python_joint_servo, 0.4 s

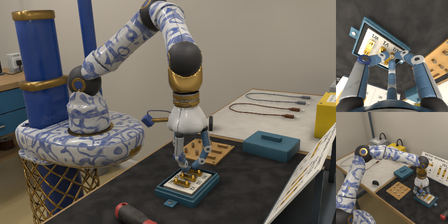R joints -26 50 -65 92 47 69 -144, 539 -128 48, 0 0 -100, -9 100 0, 15, tips 0 -15 146, 13 8 147, -13 8 147. Torso joints 425. Base. Camera 900 -715 402, -55 78 -31, 83 56 -5
arm.servo_j([-0.459, 0.864, -1.133, 1.613, 0.827, 1.213, -2.506])
arm.gripper.move(0.015)
arm.move_thumb(0.000, -0.015, 0.146)
arm.move_index(0.013, 0.008, 0.147)
arm.move_middle(-0.013, 0.008, 0.147)
torso.move(0.425)
base.move(0.000, 0.000, 0.000)

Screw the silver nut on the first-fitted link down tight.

arm.servo_j([-0.458, 0.858, -1.125, 1.617, 0.819, 1.204, -2.550])
arm.gripper.move(0.013)
arm.move_thumb(0.000, -0.014, 0.146)
arm.move_index(0.012, 0.007, 0.147)
arm.move_middle(-0.012, 0.007, 0.147)
